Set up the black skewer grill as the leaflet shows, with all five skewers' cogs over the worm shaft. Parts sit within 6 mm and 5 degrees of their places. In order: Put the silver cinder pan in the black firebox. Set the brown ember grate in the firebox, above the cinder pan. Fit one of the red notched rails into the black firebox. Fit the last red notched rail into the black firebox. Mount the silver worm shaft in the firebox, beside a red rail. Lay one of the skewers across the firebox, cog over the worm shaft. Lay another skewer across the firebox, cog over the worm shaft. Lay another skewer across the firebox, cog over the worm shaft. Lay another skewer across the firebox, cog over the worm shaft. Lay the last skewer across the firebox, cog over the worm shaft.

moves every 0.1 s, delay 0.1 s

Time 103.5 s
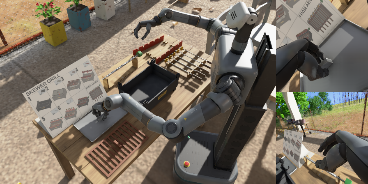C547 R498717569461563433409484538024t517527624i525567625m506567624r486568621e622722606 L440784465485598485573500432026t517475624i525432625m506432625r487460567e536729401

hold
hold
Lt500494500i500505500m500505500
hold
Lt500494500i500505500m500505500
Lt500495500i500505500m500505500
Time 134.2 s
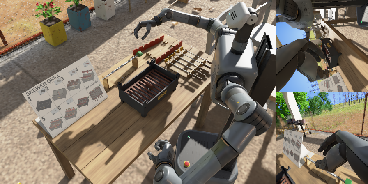C547 R498717569461563433409484538024t517527624i525567625m506567624r486568621e622722606 L513727374445558560428504430034t517478623i526428625m506428625r487460566e589660367

L500499487
L500500496500500500500
hold
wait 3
L499501500
hold
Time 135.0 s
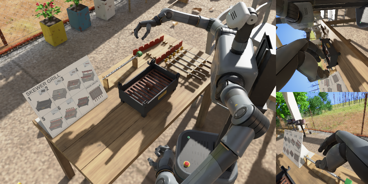C547 R498717569461563433409484538024t517527624i525567625m506567624r486568621e622722606 L513727369445558560428504431034t517478623i526428625m506428625r487460566e587662365

hold
hold
hold
R500503500498500497500
R501508498494501493500
R501513497490502489500
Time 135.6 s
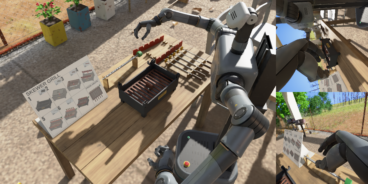C547 R498718569462563432409486538024t517527624i525567625m506567624r486568621e621722606 L513727369445558560428504431034t517478623i526428625m506428625r487460566e587662365

R502519496487504484500e497491503
R504524497483506479500e496487504
R506528499481508474500e496486504
R508531502479511470500e494485504
R511534505478515466500e494484504
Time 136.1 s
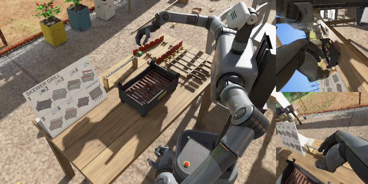C547 R501729567476553419415529544024t517527624i525567625m506567624r486568621e620717607 L513727369445558560428504431034t517478623i526428625m506428625r487460566e587662365

R514536510479519463500e495482504
R518535516480523460500e496480504
R523534521481527458500e497480503
R527532527483530456500e497478503
R530528532486533456500e499478502
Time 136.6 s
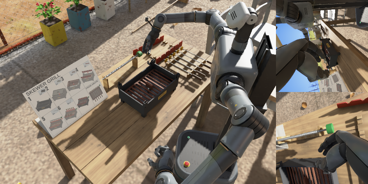C547 R509748573473535411479588542024t517527624i525567625m506567624r486568621e618707609 L513727369445558560428504431034t517478623i526428625m506428625r487460566e587662365

R534524536488535456500e499479502
R538518538490536457500e502479501
R541513539493537458500e503481500 Le500500500
R542506538495536460500e504479499
R542502536496535463500e504482499
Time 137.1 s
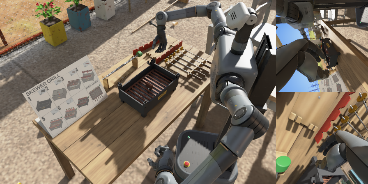C547 R528760594450550429569572503024t517527624i525567625m506567624r486568621e618695610 L513727369445558560428504431034t517478623i526428625m506428625r487460566e587663365

R541497533497532466500e504485499
R539493530497529469500e503487499
R535492525498526473500e506489498
R530491521499522477500e505490498
R525491516499518481500
